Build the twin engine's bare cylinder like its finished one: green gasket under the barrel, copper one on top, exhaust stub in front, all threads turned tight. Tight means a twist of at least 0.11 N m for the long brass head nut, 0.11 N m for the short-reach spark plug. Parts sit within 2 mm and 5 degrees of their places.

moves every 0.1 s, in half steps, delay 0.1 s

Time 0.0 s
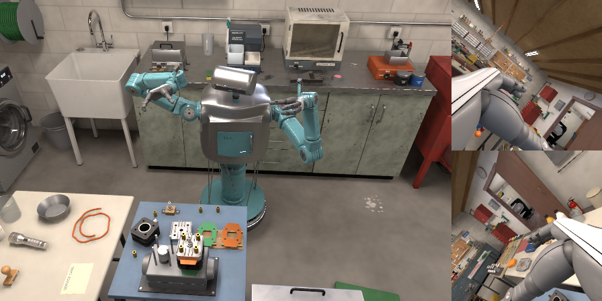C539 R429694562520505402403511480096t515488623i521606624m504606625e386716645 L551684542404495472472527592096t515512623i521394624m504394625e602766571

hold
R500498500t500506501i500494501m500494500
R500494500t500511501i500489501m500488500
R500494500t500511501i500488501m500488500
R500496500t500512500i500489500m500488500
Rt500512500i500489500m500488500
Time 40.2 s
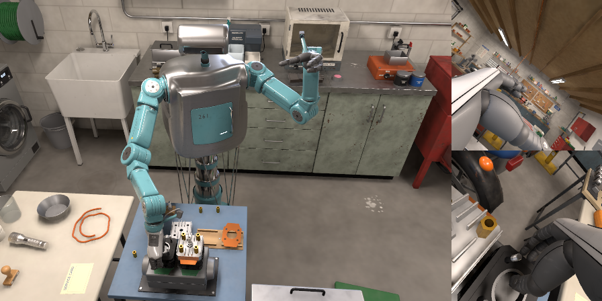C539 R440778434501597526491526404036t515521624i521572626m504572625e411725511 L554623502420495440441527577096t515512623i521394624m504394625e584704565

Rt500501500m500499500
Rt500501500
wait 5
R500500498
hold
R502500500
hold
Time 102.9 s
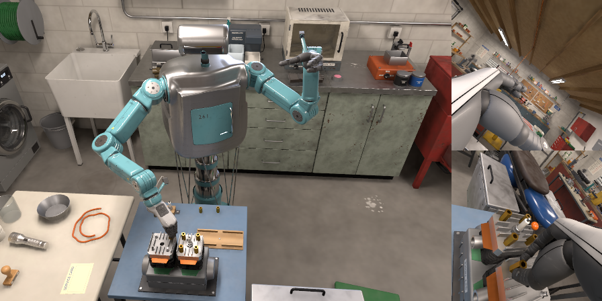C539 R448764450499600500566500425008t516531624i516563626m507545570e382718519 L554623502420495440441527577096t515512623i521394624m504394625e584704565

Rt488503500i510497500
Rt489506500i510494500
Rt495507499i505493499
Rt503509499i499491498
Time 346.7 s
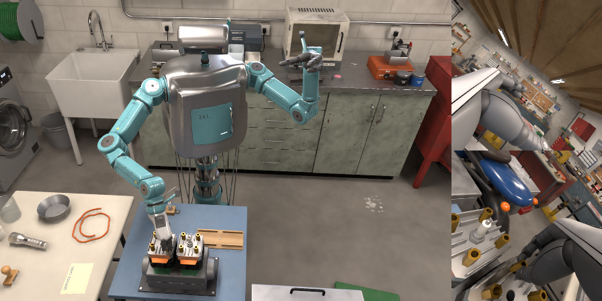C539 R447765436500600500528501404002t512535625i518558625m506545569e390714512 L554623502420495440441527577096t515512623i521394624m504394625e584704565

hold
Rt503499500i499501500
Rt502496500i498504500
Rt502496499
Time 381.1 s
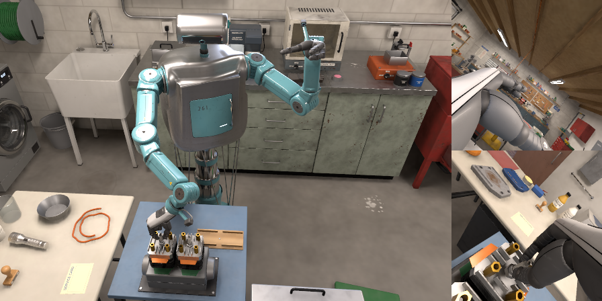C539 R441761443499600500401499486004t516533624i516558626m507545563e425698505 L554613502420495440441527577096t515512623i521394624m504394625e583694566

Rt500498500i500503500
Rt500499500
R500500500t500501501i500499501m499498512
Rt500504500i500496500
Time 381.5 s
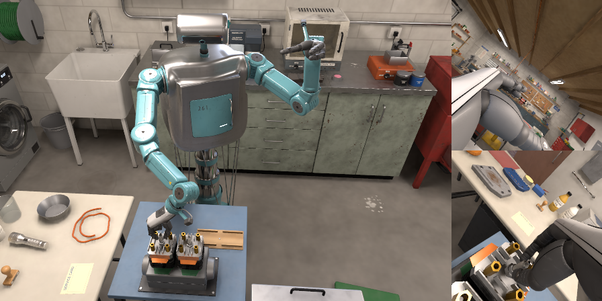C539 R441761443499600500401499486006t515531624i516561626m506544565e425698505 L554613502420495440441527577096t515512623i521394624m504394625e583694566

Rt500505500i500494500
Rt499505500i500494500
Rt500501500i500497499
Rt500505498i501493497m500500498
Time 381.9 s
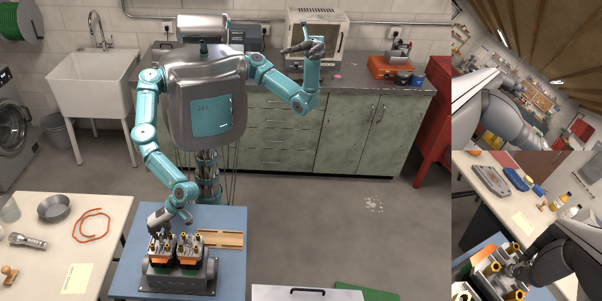C539 R441760443499600500401499486002t515534625i516558627m506543574e425698505 L554613502420495440441527577096t515512623i521394624m504394625e583694566

Rt501509497i502490496m501500497
Rt501510497i502489496m501500497
Rt501511497i502489496m500500497
Rm500500497
Rm500500497
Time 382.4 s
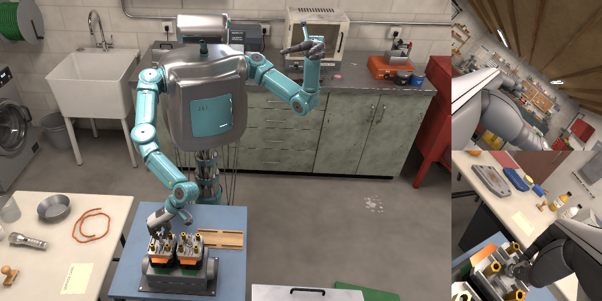C539 R441761443499600500401499486000t515535624i516557626m506544570e425698505 L554613502420495440441527577096t515512623i521394624m504394625e583694566

Rm500500497
hold
Rm500500497
hold
Rm500500497
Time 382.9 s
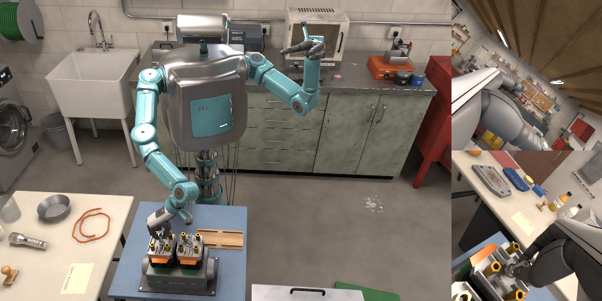C539 R441761443499600500401499486000t515535624i516557626m506544565e425698505 L554613502420495440441527577096t515512623i521394624m504394625e583694566

hold
hold
Rm500501499
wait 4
Rt501505498i501495498m500500501
Rt500496500i500504500m500500502
Rt498495500i501504500m500500503
Rt495497500i505502500
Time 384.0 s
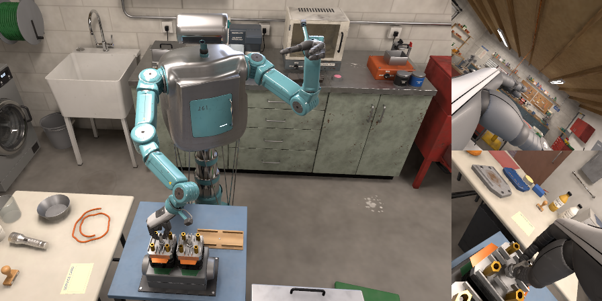C539 R441761443499600500401499486004t515533624i517559626m507545565e425698505 L554613502420495440441527577096t515512623i521394624m504394625e583694566

Rt491501500i508499500m500500502
Rt490505500i509496500m500500502
Rt494506500i506495500
Rt500508500i500493499m500500502
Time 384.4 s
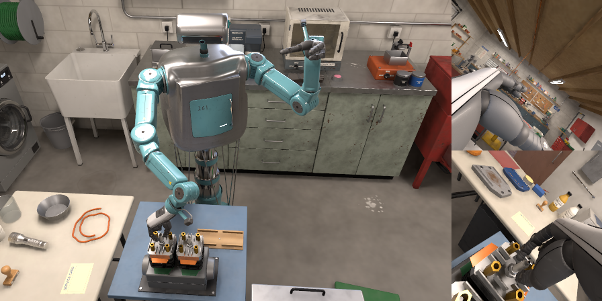C539 R441761443499600500401499486003t505534624i526558626m507545568e425698505 L554613502420495440441527577096t515512623i521394624m504394625e583694566

Rt507510499i496490498
Rt509511498i494488496
Rt510506499i496493498
Rt510506499
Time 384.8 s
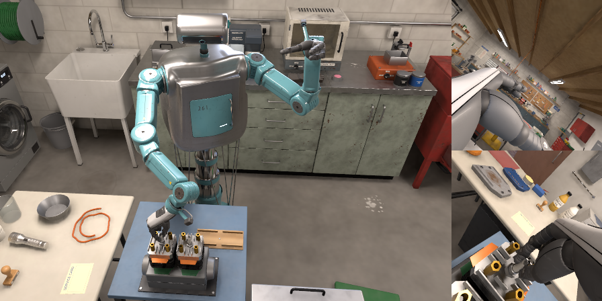C539 R441760443499600500401499486000t507539624i523552625m507545569e425698505 L554613502420495440441527577096t515512623i521394624m504394625e583694566

Rt510507498i497494497m500500501
Rt510508498
Rt510509497i497492496
Rt510510496
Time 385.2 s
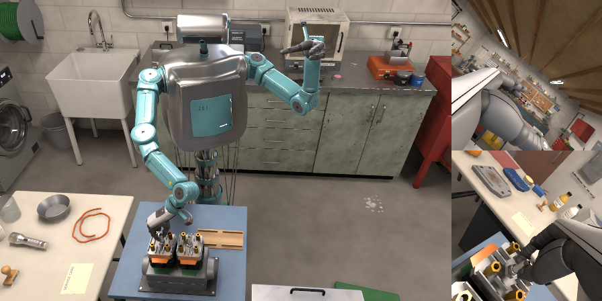C539 R441761443499600500401499486000t509537625i521554626m506545570e425698505 L554613502420495440441527577096t515512623i521394624m504394625e583694566

Rt510511496i498491496
Ri498490496
R500500502
Rt503499500i498502500
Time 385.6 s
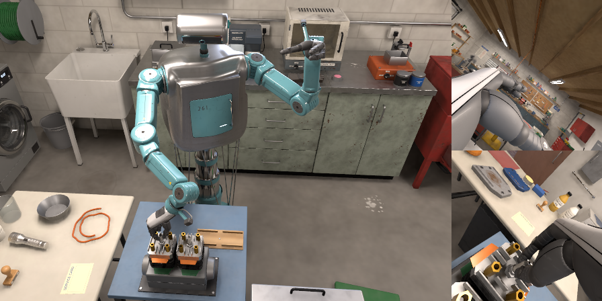C539 R441761443499600500401499486000t514535625i517556626m506545570e425698505 L554613502420495440441527577096t515512623i521394624m504394625e583694566

Rt502496500i499505500
Rt500496500i499505500
Rt497497500i503503500
Rt492500500i507500500
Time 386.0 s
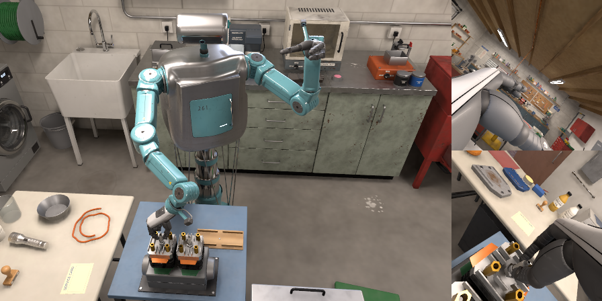C539 R441761443499600500401499486007t516531625i516560626m507545570e425698505 L554613502420495440441527577096t515512623i521394624m504394625e583694566

Rt489504500i510496500
Rt490506500i509495500
R500500500t496507499i503494499
Rt504509499i497491498
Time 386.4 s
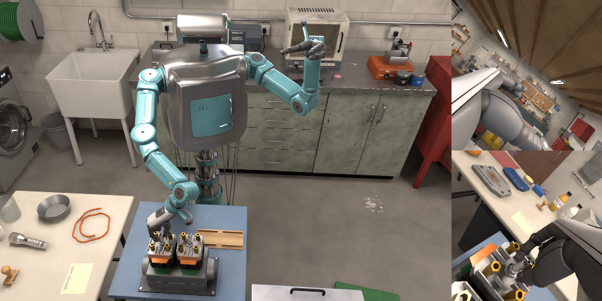C539 R441761443499600500401499486001t504535625i527557626m507545570e425698505 L554613502420495440441527577096t515512623i521394624m504394625e583694566

Rt509511498i494488497
Rt511507499i496492498
hold
Ri497493497
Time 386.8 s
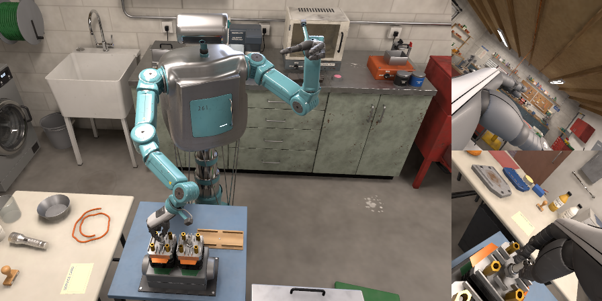C539 R441761443499600500401499486000t508539625i524552626m507545570e425698505 L554613502420495440441527577096t515512623i521394624m504394625e583694566

Rt510508498
Rt510508497i496493496
Rt511509496
Ri497491496
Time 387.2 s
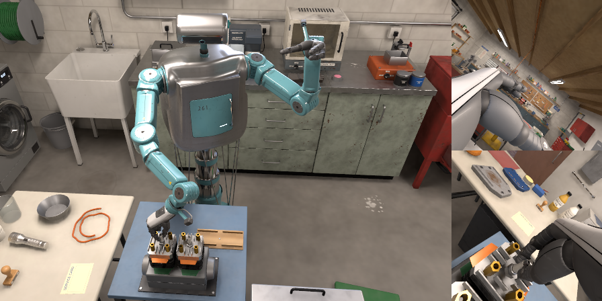C539 R441761443499600500401499486000t509537625i521554626m507545570e425698505 L554613502420495440441527577096t515512623i521394624m504394625e583694566

Rt510511496i498490496
hold
Rt503500500i498501500
Rt502498500i499503500
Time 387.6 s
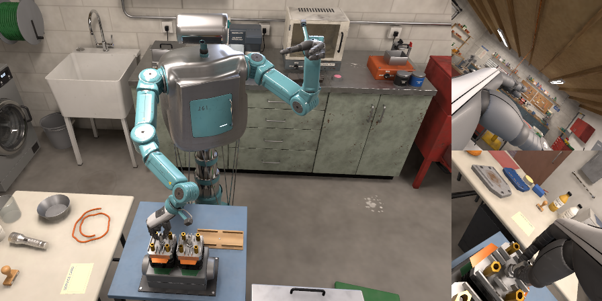C539 R440761443499600500401499486001t515535624i517556626m507545570e425698505 L554613502420495440441527577096t515512623i521394624m504394625e583694566

Rt501496500i499505500
Rt499497500i501503500
Rt494499500i506501500
Rt490502500i510498500
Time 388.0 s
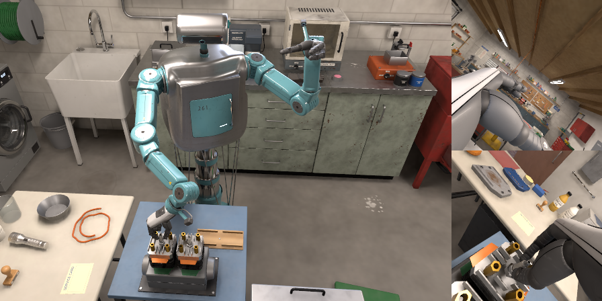C539 R441761443499600500401499486007t515531625i517561626m507545570e425698505 L554613502420495440441527577096t515512623i521394624m504394625e583694566

Rt489505500i509495500
Rt494506500i505494500
Rt501508499i499492498
Rt508511498i496490497
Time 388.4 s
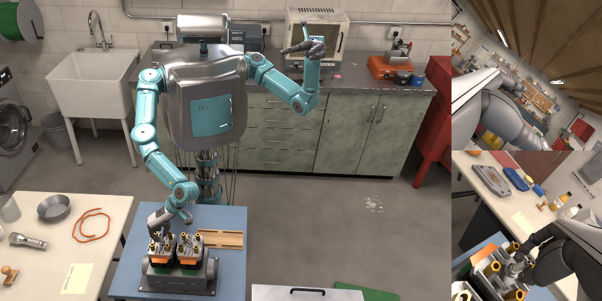C539 R441761443499600500401499486000t504536625i527555626m507545570e425698505 L554613502420495440441527577096t515512623i521394624m504394625e583694566

Rt510511498i495489497
Rt510507499i496494498
hold
Rt510507498
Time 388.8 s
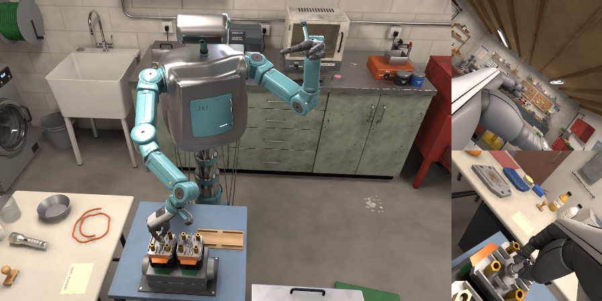C539 R441761443499600500401499486000t508538625i523552626m507545570e425698505 L554613502420495440441527577096t515512623i521394624m504394625e583694566

Ri497493497
Rt510509497
Rt510510496i497491496
Ri497491496
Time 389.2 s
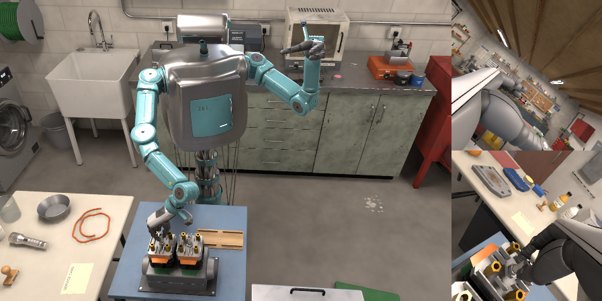C539 R441761443499600500401499486000t510536625i521554626m507545570e425698505 L554613502420495440441527577096t515512623i521394624m504394625e583694566

Rt509512496
hold
Rt502499500i498503500
Rt500496500i498505500
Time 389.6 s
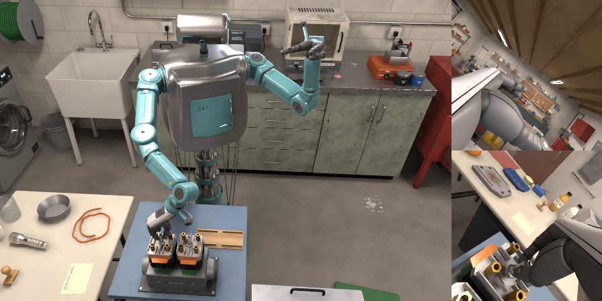C539 R441761443499600500401499486000t517535625i517556626m507545570e425698505 L554613502420495440441527577096t515512623i521394624m504394625e583694566

Rt498496500i499505500
Rt495497500i504503500
Rt491501500i508499500
Rt489504500i510496500
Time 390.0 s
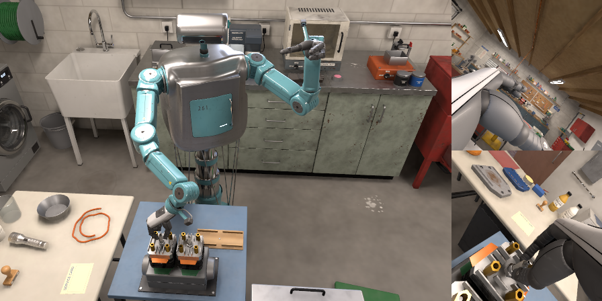C539 R441761443499600500401499486007t514531625i518561626m507545570e425698505 L554613502420495440441527577096t515512623i521394624m504394625e583694566

Rt492506500i507494500
Rt498507499i502493499
Rt506510499i497491498
Rt509511498i495489497
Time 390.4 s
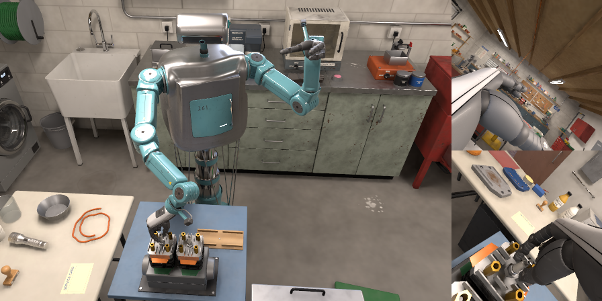C539 R441761443499600500401499486000t505538624i526554625m507545570e425698505 L554613502420495440441527577096t515512623i521394624m504394625e583694566

Rt510507499i496493498
hold
R500502500t510507498i497493497
Ri497493497
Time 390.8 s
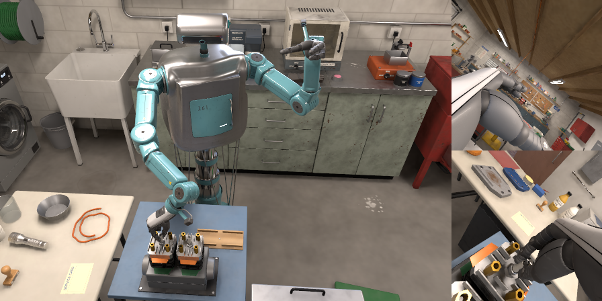C539 R441761443499600500401499486000t508538625i523553626m507545570e425698505 L554613502420495440441527577096t515512623i521394624m504394625e583694566

Rt510509497i496492496
Rt510509497
Rt510510496i497491496
hold
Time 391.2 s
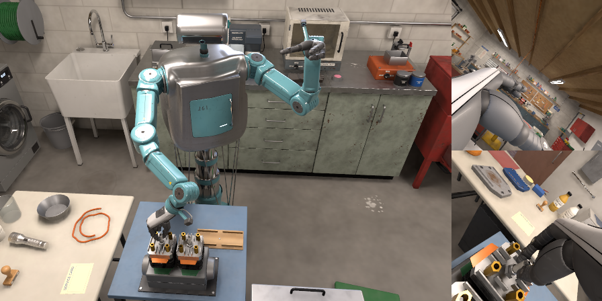C539 R441761443499600500401499486000t510536625i519555626m507545570e425698505 L554613502420495440441527577096t515512623i521394624m504394625e583694566

Rt508512496
Rt504500500i499501500
Rt503497500i499504500
Rt502495500i499504500
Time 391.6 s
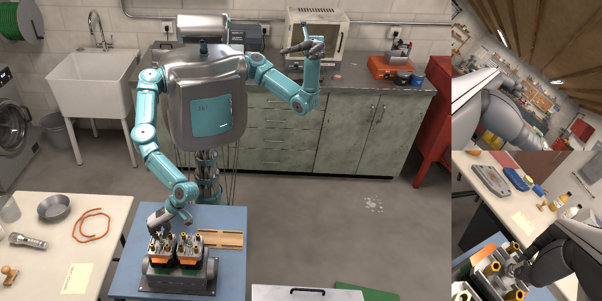C539 R441761443499600500401499486002t515534625i516558626m507545570e425698505 L554613502420495440441527577096t515512623i521394624m504394625e583694566

Rt499497500i502503500
Rt493499500i506500500
Rt489503500i509497500
Rt489506500i509495500
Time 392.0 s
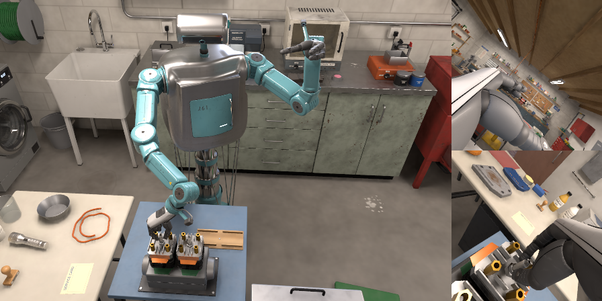C539 R441761443499600500401499486007t512531625i520560626m507545570e425698505 L554613502420495440441527577096t515512623i521394624m504394625e583694566

Rt496507499i505494499
Rt503509499i499492498
Rt509511499i495489497
Rt509510499i495489497
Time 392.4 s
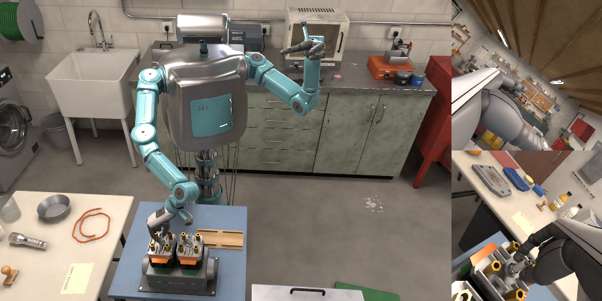C539 R441761443499600500401499486000t506539624i526552625m507545570e425698505 L554613502420495440441527577096t515512623i521394624m504394625e583694566

Rt509506499i496493498
Rt510506498
Ri496493497
Rt510508497
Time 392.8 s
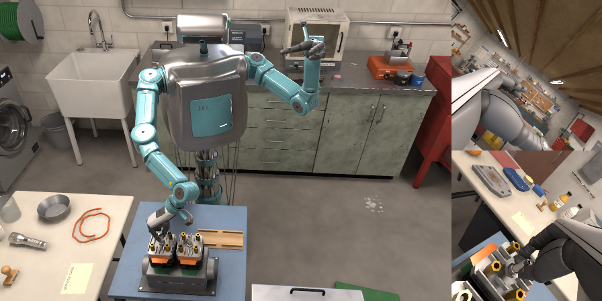C539 R441761443499600500401499486000t508538625i523553626m507545570e425698505 L554613502420495440441527577096t515512623i521394624m504394625e583694566

Rt510509497i497492496
Rt510511496i497491495
hold
Ri499489496
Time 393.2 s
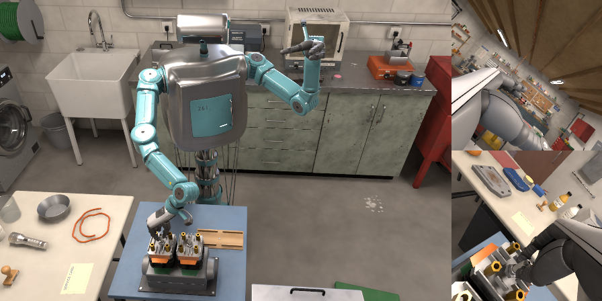C539 R441761443499600500401499486000t512535625i518556626m507545570e425698505 L554613502420495440441527577096t515512623i521394624m504394625e583694566

Ri500489496
Rt502498500i499502500
Rt501495500i499505500
Rt499496500i500504500
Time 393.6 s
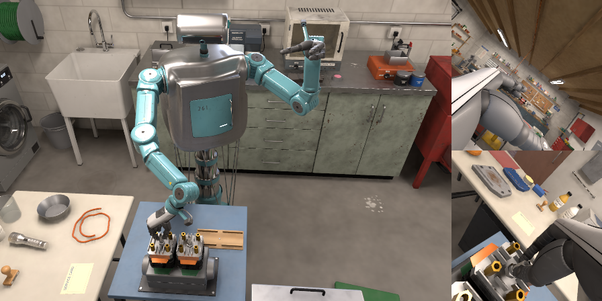C539 R441761443499600500401499486003t516534625i516558626m507545570e425698505 L554613502420495440441527577096t515512623i521394624m504394625e583694566

R500500500t495498500i505502500
Rt491502500i509498500
Rt489505500i510495500
Rt493506500i506494500
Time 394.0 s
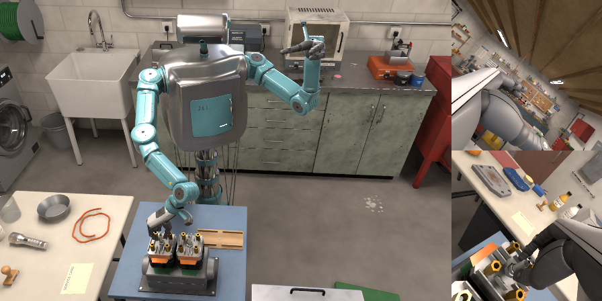C539 R441761443499600500401499486005t509532625i523560626m507545570e425698505 L554613502420495440441527577096t515512623i521394624m504394625e583694566

Rt500507499i501493499
Rt507510498i496490497
Rt509511498i494489496
Rt510506499i496493498
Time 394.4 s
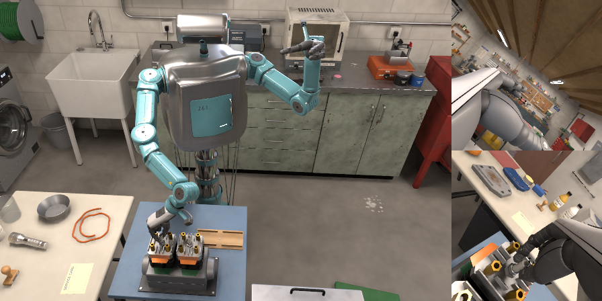C539 R441761443499600500401499486000t507539624i525552625m507545570e425698505 L554613502420495440441527577096t515512623i521394624m504394625e583694566

Ri497494498
Rt510507498i497493497
hold
Rt510509497i497492496
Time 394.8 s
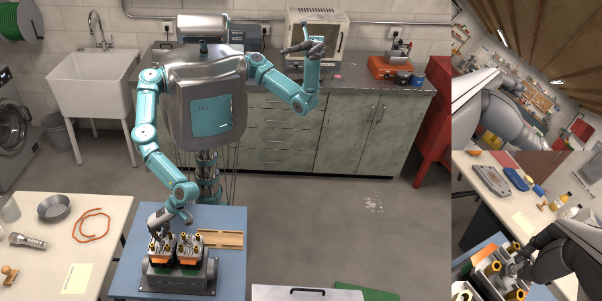C539 R441761443499600500401499486000t509537625i522553626m507545570e425698505 L554613502420495440441527577096t515512623i521394624m504394625e583694566

Ri497492496
Rt509511496i497491496
Rt508512496
hold
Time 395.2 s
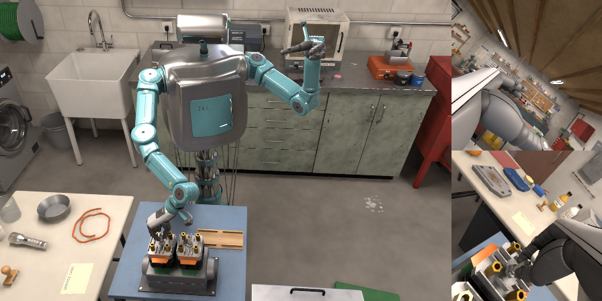C539 R441761443499600500401499486000t515535625i518555626m507545570e425698505 L554613502420495440441527577096t515512623i521394624m504394625e583694566

Rt501499499i498502500
Rt500496500i498505500
Rt499495500i499505500
Rt496497500i503503500
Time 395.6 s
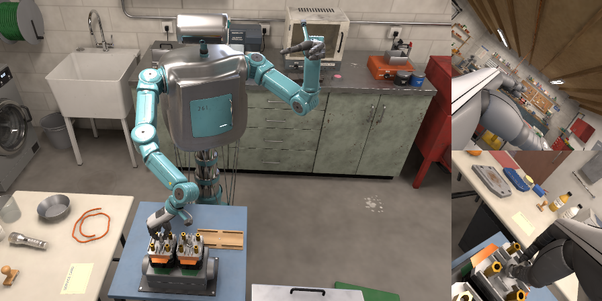C539 R441761443499600500401499486004t517533624i516559626m507545570e425698505 L554613502420495440441527577096t515512623i521394624m504394625e583694566

Rt491500500i507500500
Rt489504500i510497500
Rt491506500i509495500
Rt497507499i503494499
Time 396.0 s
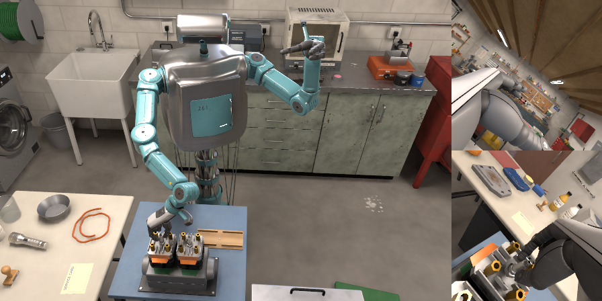C539 R441761443499600500401499486004t507533625i525559626m507545570e425698505 L554613502420495440441527577096t515512623i521394624m504394625e583694566

Rt504509499i497491498
Rt509511498i494488497
Rt510507499i495492498
Rt510506499i497494498
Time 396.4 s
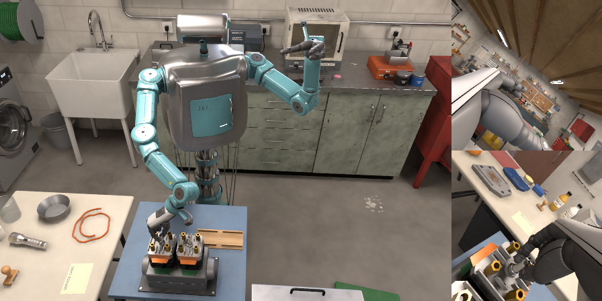C539 R441761443499600500401499486000t507539624i524552625m507545570e425698505 L554613502420495440441527577096t515512623i521394624m504394625e583694566

Ri497494497
Rt510508498
Rt510509497i497492496
Ri497491496
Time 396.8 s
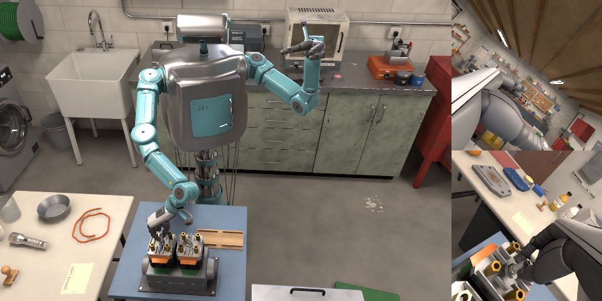C539 R441761443499600500401499486000t509537625i522554626m507545570e425698505 L554613502420495440441527577096t515512623i521394624m504394625e583694566

Rt510510496
Rt509511496i498490496
Rt508512496
Rt503500500i497501500
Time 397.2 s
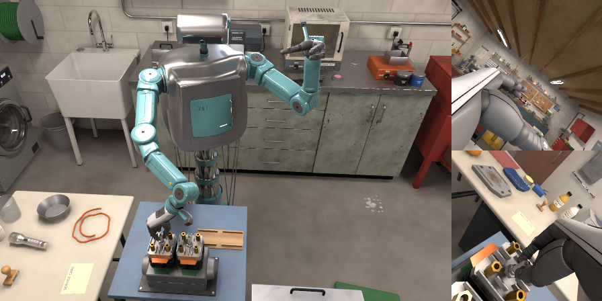C539 R441761443499600500401499486000t514535624i518556626m507545570e425698505 L554613502420495440441527577096t515512623i521394624m504394625e583694566

Rt502497500i498504500
Rt501496500i499505500
Rt499497500i501503500
Rt494499500i506501500
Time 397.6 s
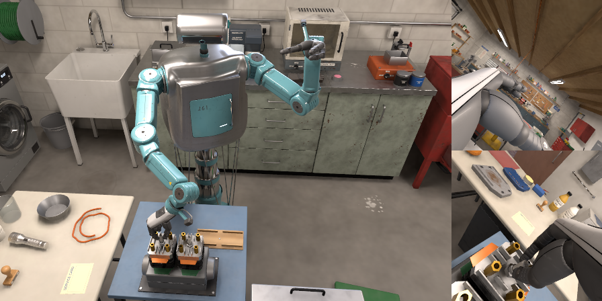C539 R441761443499600500401499486006t516532625i516560626m507545570e425698505 L554613502420495440441527577096t515512623i521394624m504394625e583694566

Rt490502500i509498500
Rt490505500i510495500
Rt494506500i505494500
Rt502508499i500492498
